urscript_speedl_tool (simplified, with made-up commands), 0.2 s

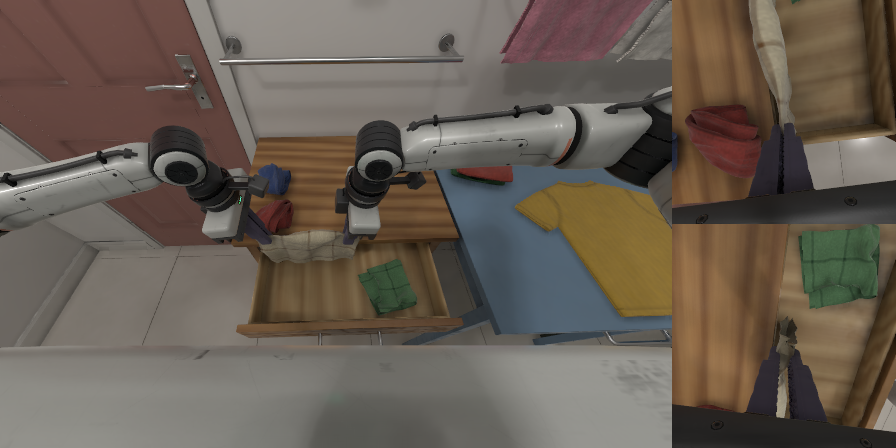R 29 451 269, -11 99 8, 2 9 -100, 11. L -165 452 266, 17 98 9, 2 9 -100, 2. Base. Head 0 56. Camera 1330, 0 83 56, 100 0 0

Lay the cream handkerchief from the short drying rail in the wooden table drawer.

right: speedl(in_tool([0.009, 0.010, 0.086, 0.03, 0.01, -0.01]), a=5)
right: rq_move(238)
left: speedl(in_tool([-0.015, 0.010, 0.084, 0.05, 0.01, 0.01]), a=5)
left: rq_move(248)
set_base([0.000, 0.000, 0.00])
set_head([0.00, 0.00])
